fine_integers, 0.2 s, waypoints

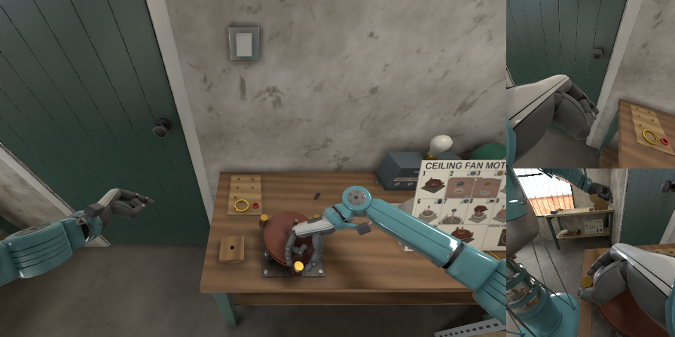R 338 -121 102, -67 24 -71, 34 94 0, 19, tips 15 23 124, 15 70 125, 7 44 74. L 460 284 200, 44 -63 -64, -82 -57 0, 0, tips 21 -44 80, 18 -48 124, 6 -44 74. Base. Head 0 43. Camera 136 -1 631, 73 0 -68, 0 -100 0
33760,-12142,10227,-4029,-23273,-1679,1889,1468,2320,12389,1492,7034,12545,667,4384,7440,46043,28415,20030,22476,-11770,10530,0,2113,-4381,8030,1764,-4754,12415,590,-4376,7428,0,0,0,-15,7496

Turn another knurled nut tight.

33791,-12114,10192,-4073,-23273,-1658,1926,1417,2277,12388,1477,7011,12543,664,4392,7444,46050,28437,19997,22476,-11765,10524,0,2163,-4432,8046,1764,-4762,12418,593,-4345,7427,-12,-2,-4,-27,7482
